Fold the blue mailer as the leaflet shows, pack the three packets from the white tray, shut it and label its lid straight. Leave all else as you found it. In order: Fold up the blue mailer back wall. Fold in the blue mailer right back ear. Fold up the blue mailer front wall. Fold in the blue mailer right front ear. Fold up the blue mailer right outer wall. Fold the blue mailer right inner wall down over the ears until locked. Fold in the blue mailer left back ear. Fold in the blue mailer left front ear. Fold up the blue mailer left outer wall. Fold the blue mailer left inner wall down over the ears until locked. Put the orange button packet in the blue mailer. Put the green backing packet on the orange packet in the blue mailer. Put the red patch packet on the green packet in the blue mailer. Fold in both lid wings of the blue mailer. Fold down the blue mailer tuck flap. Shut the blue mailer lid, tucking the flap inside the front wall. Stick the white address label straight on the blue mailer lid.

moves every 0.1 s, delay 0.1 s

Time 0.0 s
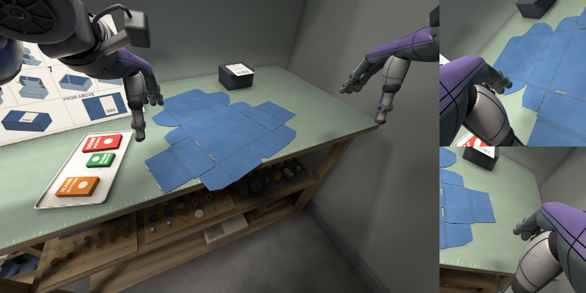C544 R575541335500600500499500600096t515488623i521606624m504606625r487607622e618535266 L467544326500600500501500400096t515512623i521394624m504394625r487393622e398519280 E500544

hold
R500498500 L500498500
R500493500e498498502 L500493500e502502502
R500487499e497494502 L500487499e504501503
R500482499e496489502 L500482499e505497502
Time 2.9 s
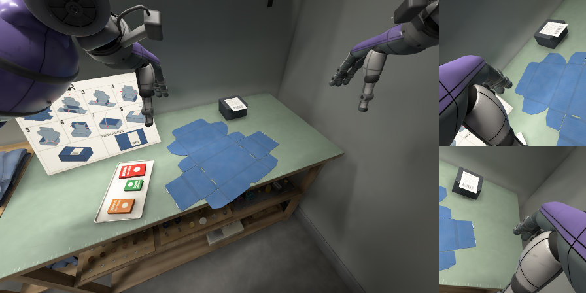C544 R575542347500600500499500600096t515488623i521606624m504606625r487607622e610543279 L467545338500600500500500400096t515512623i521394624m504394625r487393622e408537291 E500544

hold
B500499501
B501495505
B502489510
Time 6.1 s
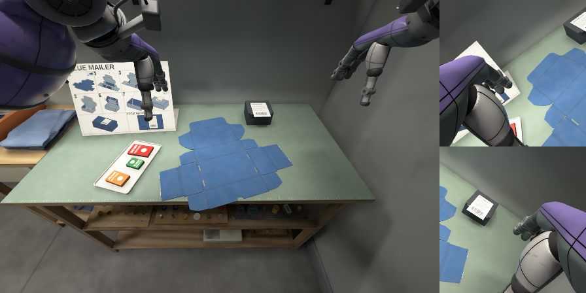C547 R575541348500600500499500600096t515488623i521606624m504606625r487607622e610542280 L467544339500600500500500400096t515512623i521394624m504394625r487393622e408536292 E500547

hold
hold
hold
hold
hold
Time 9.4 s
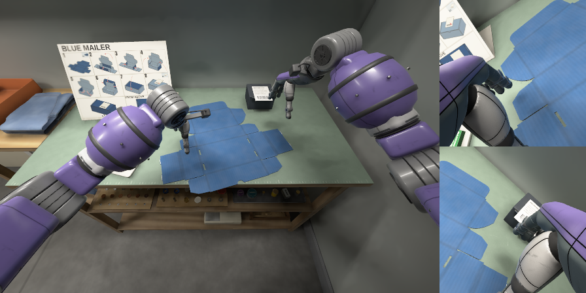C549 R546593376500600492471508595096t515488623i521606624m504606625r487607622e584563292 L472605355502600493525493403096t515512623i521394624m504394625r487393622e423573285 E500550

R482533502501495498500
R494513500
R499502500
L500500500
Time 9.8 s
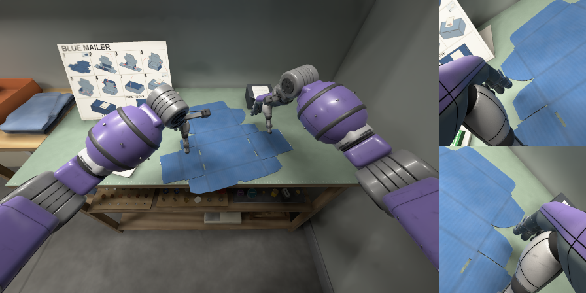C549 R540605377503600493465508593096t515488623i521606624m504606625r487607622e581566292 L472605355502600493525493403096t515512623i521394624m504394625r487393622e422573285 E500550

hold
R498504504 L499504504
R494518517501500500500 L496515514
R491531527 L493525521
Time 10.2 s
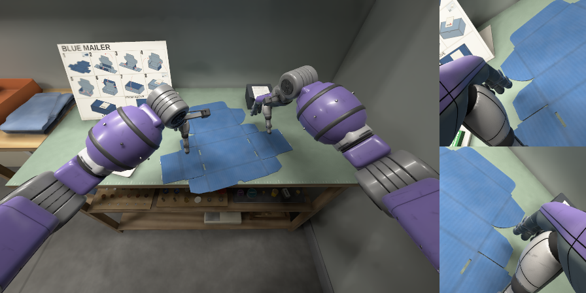C549 R539606379502600493465507593096t515488623i521606624m504606625r487607622e577566294 L471606357502600493525493403096t515512623i521394624m504394625r487393622e423574285 E500550

R493533523 L493527520
R496528514501500500500 L495525514
R499524505 L498521508
R500519500 L499519504
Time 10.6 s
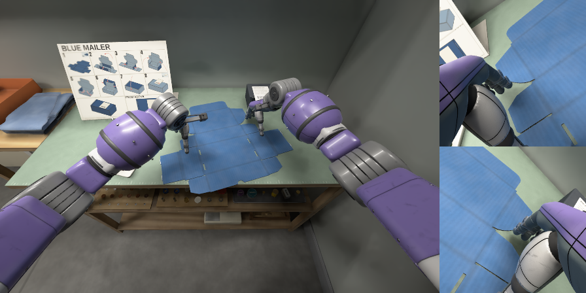C549 R537619387502600493465507593096t515488623i521606624m504606625r487607622e568565297 L469617364502600493525492403096t515512623i521394624m504394625r487393622e426575285 E500550

R502511495 L500516501
R503503488500501500500 L501512498
R506503477499504500500 L502506495
R508502470499508500500 L503505491499502500500
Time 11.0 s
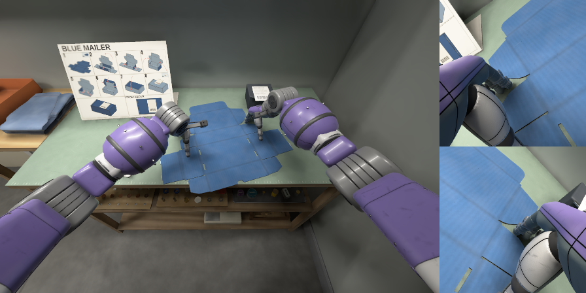C549 R537623383502600495466506594096t515488623i521607624m504608625r487607622e573570293 L469622365502600494525494403096t515512623i521394624m504393625r487393622e427577284 E500550

R509502467499509500500m500497501 L504504488499506500500
R509502465499510500500 L506504485499510500500m501505502
R509502465499510500500 L508503484498512499500m501506502
R509502465498510500500i500499501m500497501 L508503484498513499500m501507502
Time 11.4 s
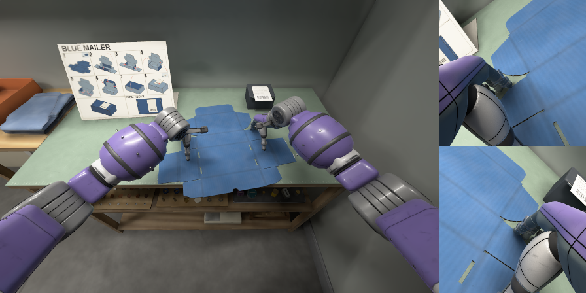C549 R541623370501600496479504598096t515488623i521607624m504607625r487607622e583577281 L471622360500600495515495401096t515512623i521394624m503389624r487393622e423578281 E500550

R509502465498509500500 L507503484498513500500m501508502
R509502466498509499500 L506503484498512500500m502508502e489497495
R508502467498509499500m500497500 L506503484497511499500m502509502
R506503471498507500500 L505503485497508499500
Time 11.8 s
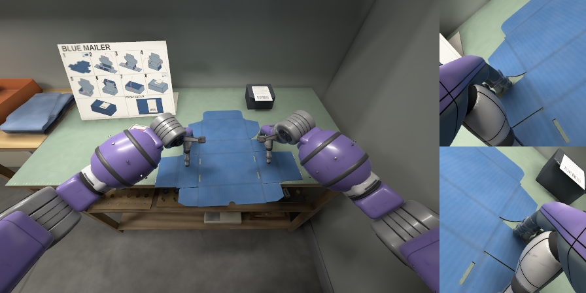C549 R544623356500600495493505600096t515488623i521605625m504607626r487607622e590581271 L473622354499600495498495400096t515512623i521394624m504392625r487393622e419577278 E500550

R503503477498504500500 L503504486498505500500
R502502484 L501504489m501507501
L500504493
R500502497 Li500501500
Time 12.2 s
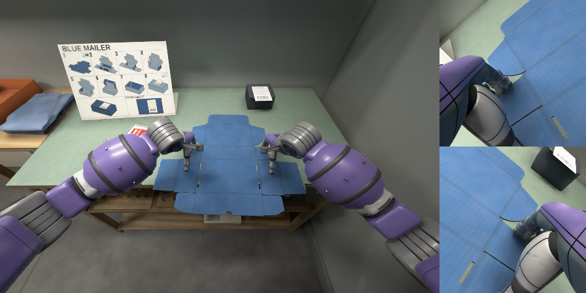C549 R546623347500600495497505600096t515488623i521605625m504606625r487607622e593582266 L474622350499600495492495400096t515512623i521394624m505394625r487393622e417578276 E500550

Ri500501500 Lm500506501
Ri500502499
R502498500498501501500t500503501i500495501m500494501r500496500 L502500496t500497501i500508501m499506500r500504500
R506485504497502506500t500509501i500489501m500489500r500491500 L509487492498501500500t500491501i500510501r500510500
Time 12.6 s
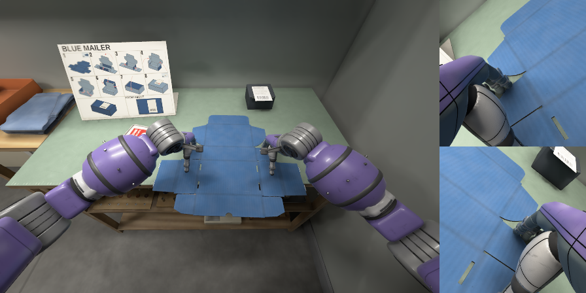C549 R545623347500600495498505600096t515488623i521606624m504606625r487607622e593582267 L474622350499600495492495400096t515512623i521394624m505394625r487393622e417578276 E500550

R511474508496503510500t500511501i500491501m500488500r500488500 L518477486500501500500t500495501i500507502m499500500r500509500
R514475509495503513500t500506500i500494500m500496500r500490500e512486505 L527478478503501500500t500490502i500508501m500502500r500506500
R515482508494504516500t500505500i500496500m500495500r500495500 L532486470503501500500t499500500i500501500m500501500r500501500
R516486508494505517500i500498500m500499500r500497500 L533490467503501499500t500497500m500505500r500501500
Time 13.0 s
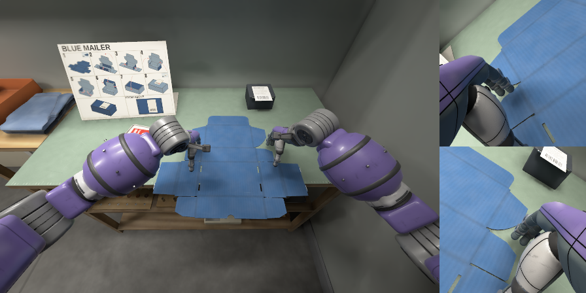C549 R550614350484598489500511599082t515498624i521595625m504595625r488594622e598577268 L483615342499600497490497401086t515503625i521406626m504399625r488403622e420580277 E500550

R516487507494505517500t500512501i500494501m500495500r500499500 L534491467504501499500t500498500i500499500m500501500
R516488507495505517500t500501500i500499500m500499500 L534492467504501500500t501485501i500508501m500504500e519510500
R515489508495505517500t500508500i500495500m500497500 L534493467504501500500t500500499i500499500m500502500e521510500
R514491508495505516500t500496500i500501500m501500500 L531501470505501499500e520512496
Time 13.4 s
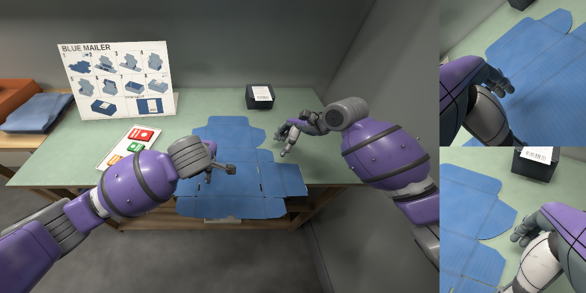C549 R555608353459590483504521598071t515505625i521591626m504592625r488592622e600575268 L498611328500600504489504401075t515496626i521409626m504403625r488403622e427584276 E500550

R512493508496506516500m500501500 L526512474506501499500i500495499
R509495508496507516500t500496500m500501500 L514524485506500500500t500504500
R507498508496507516500 L505529494507500499500
R506500509496508516500 L500522498511500498500
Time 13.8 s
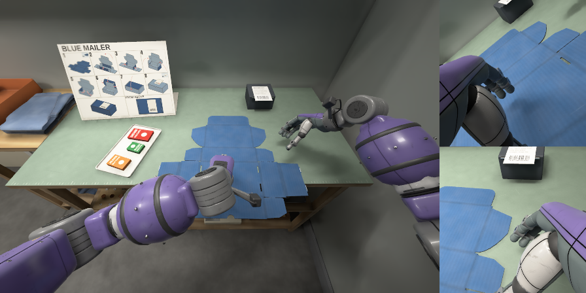C549 R559604356437575482506529596074t515502625i521591626m504592625r488592622e599575269 L507617320501599513489513401083t515502624i521404625m504404625r488404622e431590270 E500550

R504502509497509515500 L499512498514500498500
R501504509497510515500 L499508497515500498500
R499506509497510514500 L500506498513500498500t500499500e493502490
R499508509497510514500 L500504499e496500496
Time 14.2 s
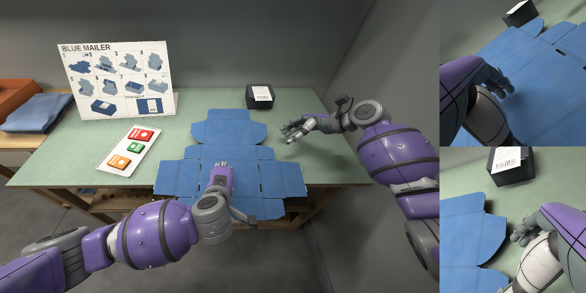C549 R560605361419558488512536593074t515502625i521591626m504592625r488592622e596578269 L507622319504595532489532406084t515503624i521404625m504404625r488404622e428592264 E500550

R498509509497510514500 L500502500502500500500t500498500
R496509509497511514500
R496509510497511514500
R495510510498511514500
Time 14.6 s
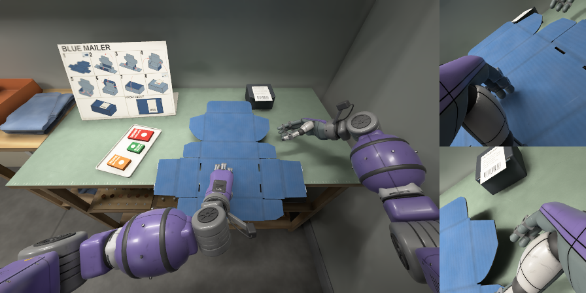C549 R558608365408539499517543589074t515502625i521591626m504592625r488592622e591582269 L507623319504593536489536407084t515503624i521404625m504404625r488404622e427592264 E500550

R495509510498511513500
R495509509497511513500
R496508508497510512500
R498506504499506507500
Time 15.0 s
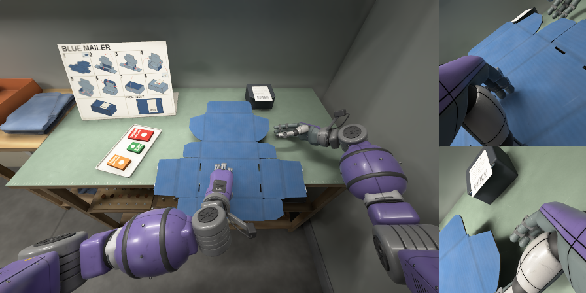C549 R556611370403520513522551584074t515502625i521591626m504592625r488592622e585586268 L507623319504593535489536407083t515502624i521404625m504404625r488404622e427592264 E500550

hold
R500500500
hold
hold
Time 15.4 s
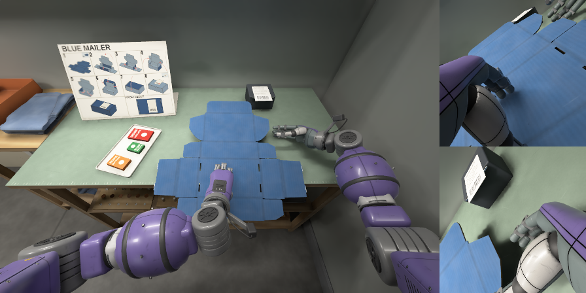C549 R555611370403516516523552583074t515502625i521591626m504592625r488592622e585587268 L507623319504593535489536407083t515502624i521404625m504404625r488404622e427592264 E500550

R484499499500496502500
R469498498500492504500
R466496498500492504500
R474494498500495503500 L500500500499500500500
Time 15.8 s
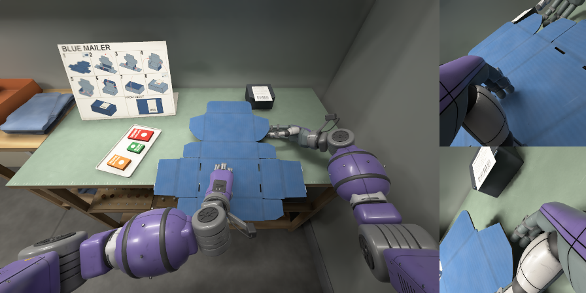C549 R545610369401512508513552584074t515502625i521591626m504592625r488592622e581587270 L507623319504593535489536407083t515502624i521404625m504404625r488404622e428592264 E500550

R486495498500497501500 L502500498494499501500
R495497498 L503501496488499502500
R499497499501499499500 L502501498484499502500
R500498499501499498500 L501501501483500502500t500501500
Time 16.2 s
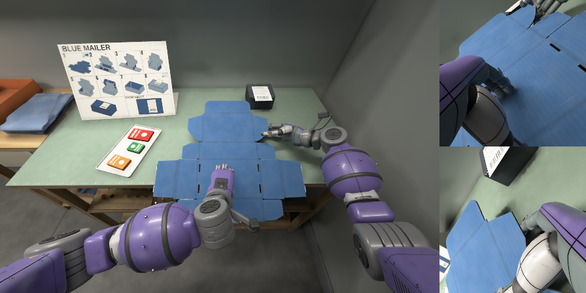C549 R541609368401512505511552585074t515502625i521591626m504592625r488592622e580588270 L508623318502598521490521403083t515502624i521404625m504403625r488404622e430592266 E500550

R500498499 L500501503484500502500
R500498499 L500502503486500501500m501502500e507495513
R500498499501499499500i500500499 L500504502488500501500m501503501
R500496497502499498500 L500506501490500501500
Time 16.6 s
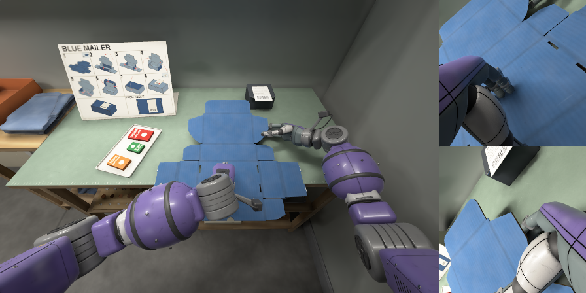C549 R541608368401513504511551585075t515502625i520592625m504592625r488592622e581588270 L508622319500600502490502401084t515503624i521404625m504403624r488404622e433590271 E500550

R500488490508499497500
R501481483514498496500i501498500 Lm501503502
R501478478518498495500
R499479475519498496500i501496501
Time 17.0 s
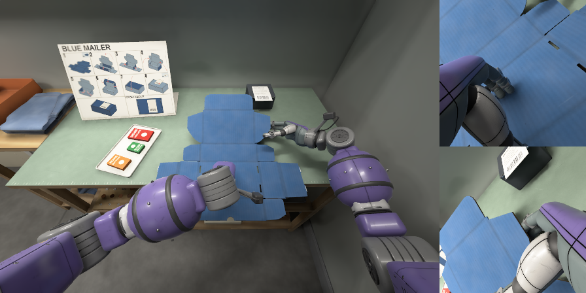C549 R542601361402519505512535593076t515502625i521594624m504592625r488592622e584591261 L508622319500600500490500400083t515503624i521405625m504404624r488404622e434590272 E500550

R499481472518499498500i501496501 Lm501502502
R499484469518499500500i501495501 Lm501502503
R499488464519499501500
R498492462519499501500
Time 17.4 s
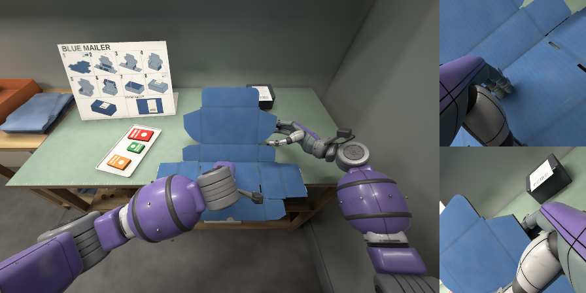C549 R542594348402519510511508599075t515502625i521593625m504592625r488592622e584596246 L508622319500600500490500401083t515503624i521404625m504405626r488404622e434590272 E500550

R498497460519500500500i501496501 Lm501501502
R498501460518500500500
R499507462518499500500 Lm501500501
R499511463518499500500i500496500
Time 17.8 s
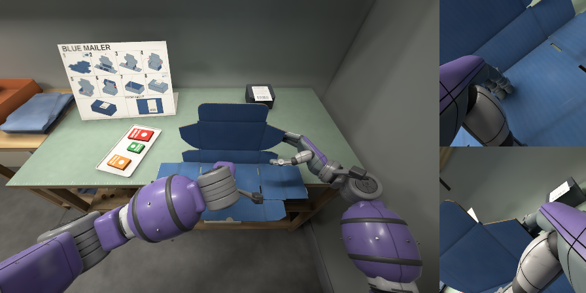C549 R541594331402516515512481597074t515502625i522592626m504592625r488592622e576600228 L508622319500600499490499401083t515503624i521404625m504405626r488404622e434590272 E500550

R498513468515499500500
R498512475511499500500e488501481
R499511481507499500500e496499486 Lm501500501
R499509485504499500500i500499500
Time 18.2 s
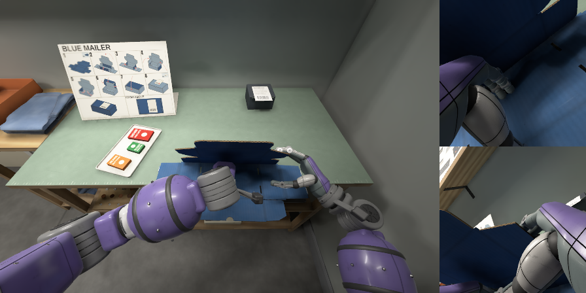C549 R541599320402513517512464592073t515502625i522589625m504592625r487593622e569601218 L508622319500600499490499401083t515503624i521404625m504405626r488404622e434590272 E500550

R500505492 Lm501499501
R500500502499499500500i499501500r500498500
R501491521492499500500i499502500
R501483539485500501500i500503500 Lm500499500
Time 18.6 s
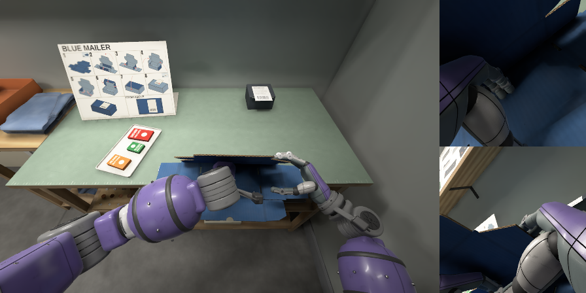C549 R541598321402513516511467594074t515502625i521590626m504592625r488593621e571601220 L508622319500600499490499401083t515503624i521404625m505404626r488404622e434590272 E500550

R501483544482500501500i500502500r500498500
R501487544480500500500r500499500
R501495543480501500500 Lm500499501
R502500543481501500500r500501500
